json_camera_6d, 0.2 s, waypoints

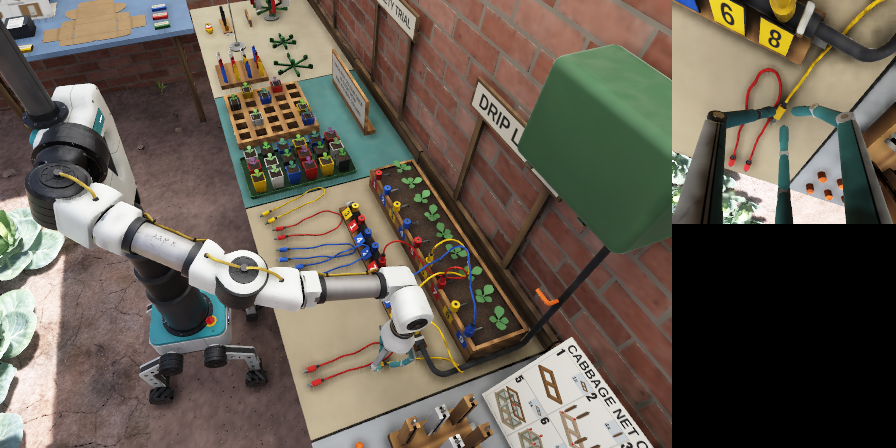R 131 372 1121, -12 64 76, 24 76 -60, 28, tips 0 -21 199, 17 10 199, -18 10 200. Base. Camera 1156, -1 -62 -79
{"arm": {"position": [0.131, 0.372, 1.121], "rotation": [0.964, -0.112, 0.240, 0.238, 0.761, -0.603], "gripper": 0.028, "thumb": [0.000, -0.021, 0.199], "index": [0.017, 0.010, 0.199], "middle": [-0.018, 0.010, 0.200]}, "base": [0.000, 0.000, 0.000]}

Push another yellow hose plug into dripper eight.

{"arm": {"position": [0.122, 0.365, 1.128], "rotation": [0.965, -0.112, 0.239, 0.237, 0.764, -0.600], "gripper": 0.029, "thumb": [0.000, -0.021, 0.199], "index": [0.018, 0.010, 0.199], "middle": [-0.018, 0.011, 0.200]}, "base": [0.004, -0.009, 0.000]}
